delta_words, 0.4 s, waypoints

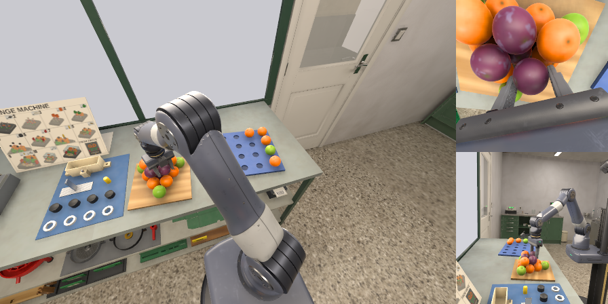R -280 616 435, -1 100 0, 76 0 65, 53. Base. Camera 703, 0 75 66, 100 0 0

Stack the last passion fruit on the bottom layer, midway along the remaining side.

R down 5 tipaway 0 open 15 B500500500
